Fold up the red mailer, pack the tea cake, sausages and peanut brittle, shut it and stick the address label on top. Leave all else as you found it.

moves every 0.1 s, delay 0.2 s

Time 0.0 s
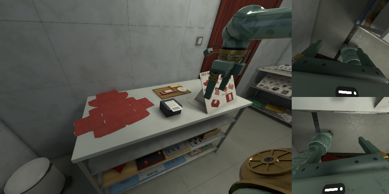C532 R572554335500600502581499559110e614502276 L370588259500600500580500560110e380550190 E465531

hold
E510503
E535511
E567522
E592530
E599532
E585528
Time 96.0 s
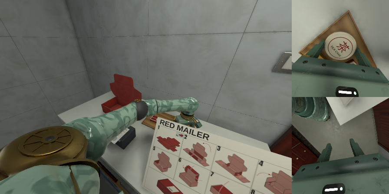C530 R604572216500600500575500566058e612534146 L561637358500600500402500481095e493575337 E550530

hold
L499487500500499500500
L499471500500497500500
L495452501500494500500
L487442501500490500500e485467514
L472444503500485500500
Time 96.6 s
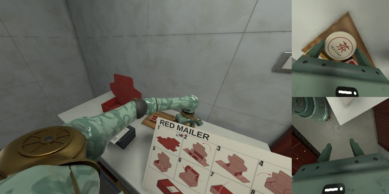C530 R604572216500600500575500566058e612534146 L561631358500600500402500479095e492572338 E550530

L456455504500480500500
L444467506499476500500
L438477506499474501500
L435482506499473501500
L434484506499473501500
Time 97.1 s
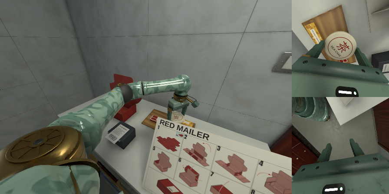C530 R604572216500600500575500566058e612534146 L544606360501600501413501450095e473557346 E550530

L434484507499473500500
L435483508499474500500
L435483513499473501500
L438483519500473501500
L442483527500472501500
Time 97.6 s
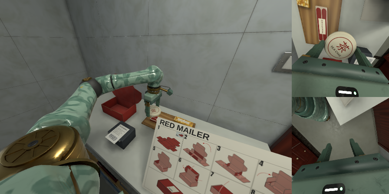C530 R604572216500600500575500566058e612534146 L509597363501600500448501415095e440551343 E550530

L445483534499472500500
L448483541500473500500
L451483544500473501500
L453483544500473501500
L453484544501474500500
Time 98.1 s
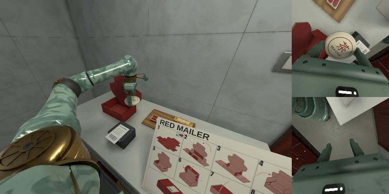C530 R604572216500600500575500566058e612534146 L478588378501600500497500400095e422549335 E550530

L452486545501473500500
L453492544501473501500
L460513537500475501500
L469536529500479501500
L481551518501485501500
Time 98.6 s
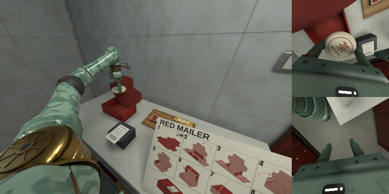C530 R604572216500600500575500566058e612534146 L453580402501600499545499411095e428547338 E550530

L492556507502491501500
L497546501
L498531500501498500500
L499516500500498500500
hold
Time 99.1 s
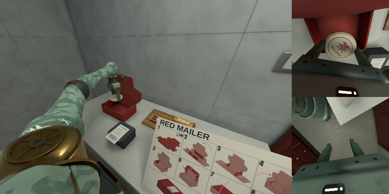C530 R604572216500600500575500566058e612534146 L444604410500600500565500424095e430553339 E550530

hold
hold
hold
L502512505500497500500e509500503
L505525509500495500500
L505535508
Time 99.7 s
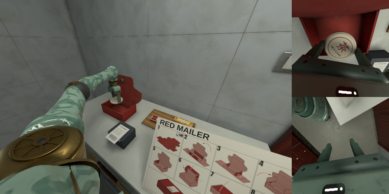C530 R604572216500600500575500566058e612534146 L444609410500600500566500425095e430554339 E550530

L502542503500499500500
L499543500
L499540500
L500530500501500500500
L500519500
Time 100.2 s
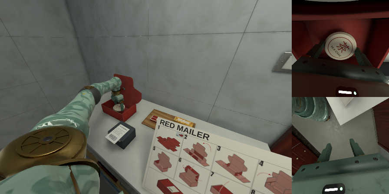C530 R604572216500600500575500566058e612534146 L445631413500600499569500428095e439561342 E550530

L500508499
L500502499500500500515
hold
hold
hold
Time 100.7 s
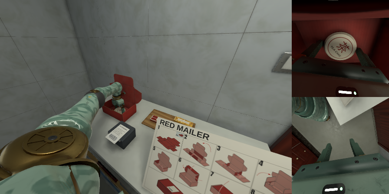C530 R604572216500600500575500566058e612534146 L445638413500600500569500428110e443565343 E550530

hold
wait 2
L500486500
L499471500
L499455500500501500500
L499443499
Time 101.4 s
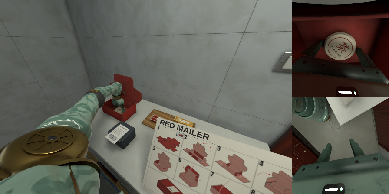C530 R604572216500600500575500566058e612534146 L445636413500600500569500428110e442564342 E550530

L499437499500501500500
L499436499500501500500
L500436499499502500500
L500436499e511475502
L501437498500502500500
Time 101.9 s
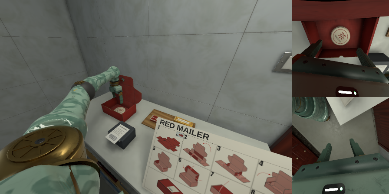C530 R604572216500600500575500566058e612534146 L445606413500600501568501427110e435553341 E550530

L504439495500503500495
L514452484500508500500
L526469472500514500496
L532493463500518501500
L537513458499519501496
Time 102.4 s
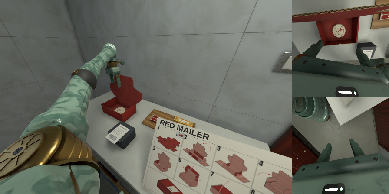C530 R604572216500600500575500566058e612534146 L448574410501600501563500422105e437542342 E550530

L540524456499519500500
L541526457499519499495
L543527460498520499500
L547528465498521500496
L552529475499521500500
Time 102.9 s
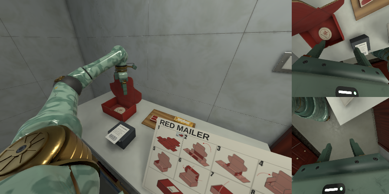C530 R604572216500600500575500566058e612534146 L468580389499600502533502406092e424548336 E550530

L556529485499521499496e529502514
L558528494499520499500e538502516
L559527500499520499496
L560527503499520500500
L560527504500520500496
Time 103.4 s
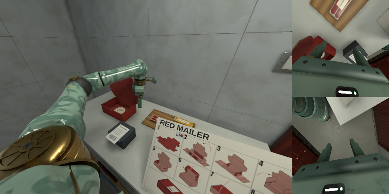C530 R604572216500600500575500566058e612534146 L496595378500600501495501400084e435549341 E550530

L557529503500519499500
L552532503500519499500
L534543502501514499500
L513553500501508499500
L501546500
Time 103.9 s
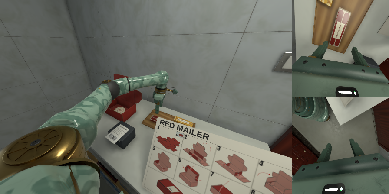C530 R604571216500600500575500566058e612534146 L526610381499600499460499408076e463556347 E550530

L500532500
L500517499
L500506499
L499501500500500500500
hold
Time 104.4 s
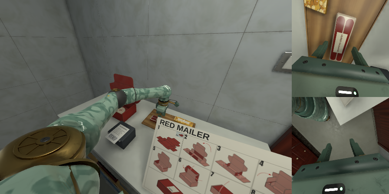C530 R604572216500600500575500566058e612534146 L530630381500600500453500412076e468565345 E550530

hold
L501505500
L503510501500501500500
L502513501
L501512500
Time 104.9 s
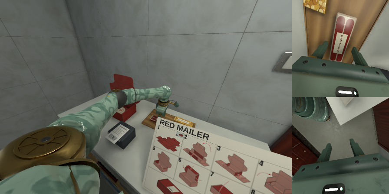C530 R604572216500600500575500566058e612534146 L530631381500600500453500412076e468566345 E550530

L500508500
L500504500
hold
L500500499
L499500499500500500474
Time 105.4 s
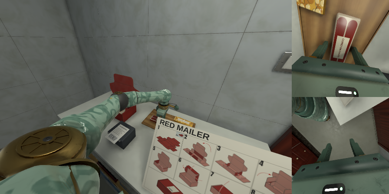C530 R604572216500600500575500566058e612534146 L531637381500600500453500412076e470568344 E550530

hold
hold
hold
hold
L500500500500500500497
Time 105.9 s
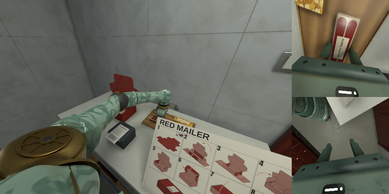C530 R604572216500600500575500566058e612534146 L531637381500600500453500412052e470569344 E550530

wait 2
L500486500
L499471500
L494454499e489476505
L486444498
L469450497500501500500
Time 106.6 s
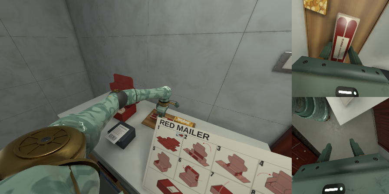C530 R604572215500600500575500566058e612534146 L530629381500600500453500412052e469566345 E550530

L452464496
L441481495
L436493494499501500500
L434498496
L434499500
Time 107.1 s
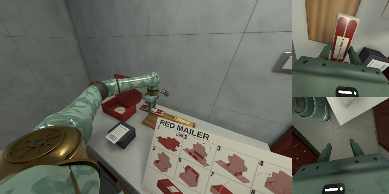C530 R604572216500600500575500566058e612534146 L508610379500600501452501412052e448556345 E550530

L436499509500501501500
L439499519
L444499531500501500500
L449499540
L453498545
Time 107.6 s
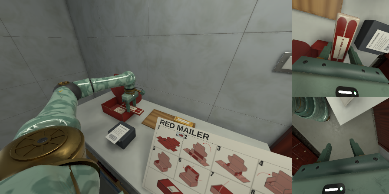C530 R604572216500600500575500566058e612534146 L474609384500600500450500413052e422553335 E550530

L456499545500501500500
L458504544
L463512540
L477526526
L492538512e520511508
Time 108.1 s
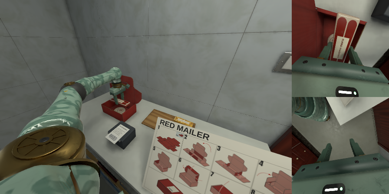C530 R604572216500600500575500566058e612534146 L449610407501600500449500414052e426554338 E550530

L498541505e515512505
L501538502
L501530501
L501519501
L500508500
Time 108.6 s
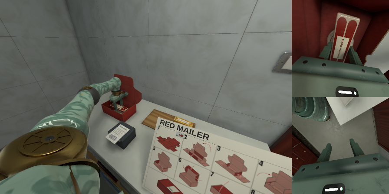C530 R604572216500600500575500566058e612534146 L445630413500600500449500414052e438561342 E550530

L500502499500500500519
hold
hold
hold
hold
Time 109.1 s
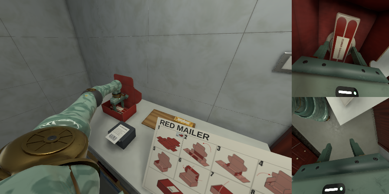C530 R604572216500600500575500566058e612534146 L445634413500600500449500414071e441564342 E550530

L500499500
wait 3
L500487500
L500472499
L501455498
L506447494499499499500
L521459482498498498500
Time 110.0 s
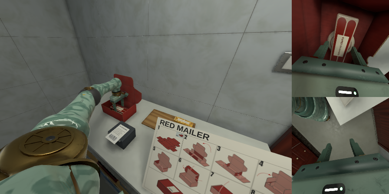C530 R604572216500600500575500566058e612534146 L445628413500600500449500414071e438561342 E550530

L537476469498497498500
L545490461498497497500
L548497459498497497500
L551500460497497496500
L553501463497497496500
